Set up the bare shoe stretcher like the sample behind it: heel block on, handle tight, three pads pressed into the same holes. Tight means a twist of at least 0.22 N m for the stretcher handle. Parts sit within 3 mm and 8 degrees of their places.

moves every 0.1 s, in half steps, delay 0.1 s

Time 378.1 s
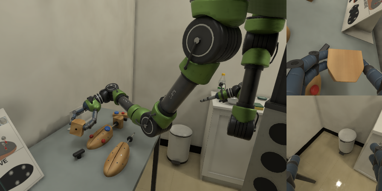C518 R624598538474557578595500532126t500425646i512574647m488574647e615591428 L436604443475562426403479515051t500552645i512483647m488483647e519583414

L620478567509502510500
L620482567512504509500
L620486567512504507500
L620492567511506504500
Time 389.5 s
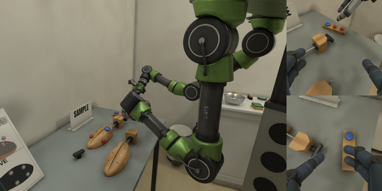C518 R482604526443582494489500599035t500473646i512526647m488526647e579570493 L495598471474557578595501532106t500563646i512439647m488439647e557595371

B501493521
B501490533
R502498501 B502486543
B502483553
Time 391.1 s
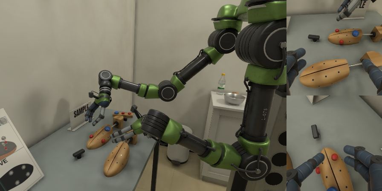C518 R441604450460582459428500570035t500473646i512526647m488526647e537570486 L486598416431557544554501584106t500563646i512439647m488439647e597595377

B501487540
B501491530
B501494519
B501497509
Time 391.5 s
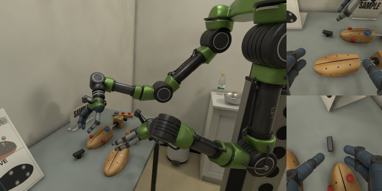C518 R440604434465582455420500560035t500473646i512526647m488526647e530570481 L489598406426557535543501590106t500563646i512439647m488439647e604595381

hold
hold
hold
hold
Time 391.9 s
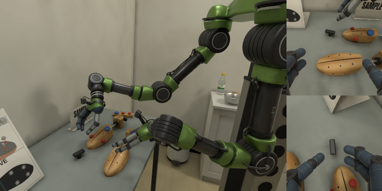C518 R440604432466582454419500559035t500473646i512526647m488526647e529570481 L489598404425557533541501591106t500563646i512439647m488439647e604595381

hold
hold
R502514494
R502530490500498500500
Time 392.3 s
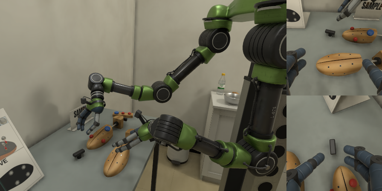C518 R440604432466582454419500559035t500473646i512526647m488526647e529570481 L489598404425557533541501591106t500563646i512439647m488439647e604595381

R501540485
R501540485
R502528488
hold
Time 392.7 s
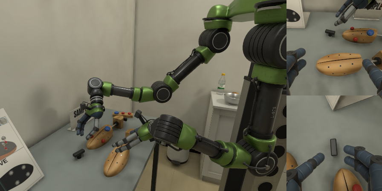C518 R440610430467582454419500558035t500473646i512526647m488526647e529570480 L489598404425557533541501591106t500563646i512439647m488439647e604595381

hold
hold
hold
R496520492
R490540481498498499500
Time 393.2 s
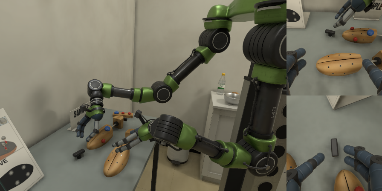C518 R440612429467582454419500558035t500473646i512526647m488526647e530570479 L489598404425557533541501591106t500563646i512439647m488439647e604595381

R486554474
R484554473
R484548475499500502500
R485544477t500505500i500496500m500496500
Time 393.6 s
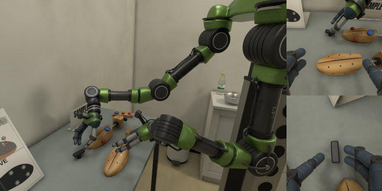C518 R437620425467582453418501558036t500473646i512526647m488526647e526566478 L489598404425557533541501591106t500563646i512439647m488439647e604595381

R485540477i500495500m500495500
R487536478t500505500i500495500m500495500
R493526485t500505500i500495500m500495500
Rt500505500i500495500m500495500
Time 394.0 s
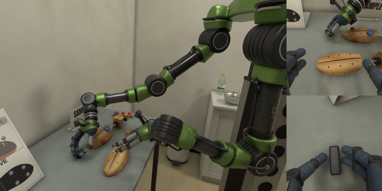C518 R434627421467582452418500558026t500478646i512521647m488521647e521560475 L489598404425557533541501591106t500563646i512439647m488439647e604595381

Rt500505500i500495500m500495500
Rt500505500i500495500m500495500
Rt500501500i500494500m500498500
Rt500506497i500496498m500496498
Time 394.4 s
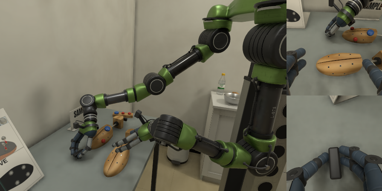C518 R434628420467582453418500558017t500483646i512517647m488517647e519557474 L489598404425557533541501591106t500563646i512439647m488439647e604595381

R502498501t500512494i500492496m500491496
Rt500517492i500489495m500488495
Ri500488495
Rt500514494
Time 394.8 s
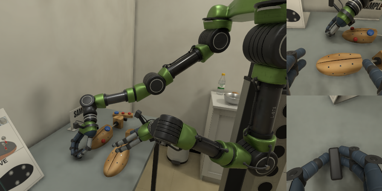C518 R434629420467582453418500558015t500484644i512516646m488516646e519557474 L489598404425557533541501591106t500563646i512439647m488439647e604595381

R504484501499500502500i500487495m500488495 L503504516500498500500t500505500i500494500m500494500
R505460504499498504500 L501512543499496497500
R513442511493490514500 L504524578499492496500i500496500
R522440523487478531500 L503534608498488495500
